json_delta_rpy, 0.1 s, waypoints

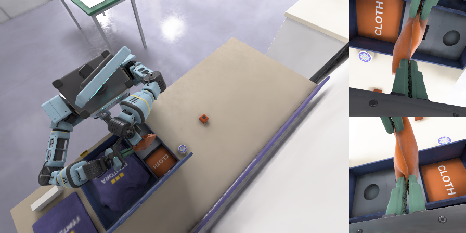R 507 -80 998, 0 83 -55, 100 0 0, 6. L 506 -7 1052, 0 16 -99, -100 0 0, 2. Base. Camera 871 -13 1850, -37 25 -89, 66 75 -6

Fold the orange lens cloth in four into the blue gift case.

{"right": {"position": {"x": -0.1, "y": 0.7, "z": 0.4}, "rotation": {"roll": -0.1, "pitch": 0.0, "yaw": 0.1}, "grip": 0.04}, "left": {"position": {"x": 0.5, "y": 0.9, "z": -0.2}, "rotation": {"roll": -0.1, "pitch": 0.1, "yaw": 0.0}, "grip": 0.00}, "base": {"forward": 0.2, "left": -0.2, "turn_left": 0.0}}
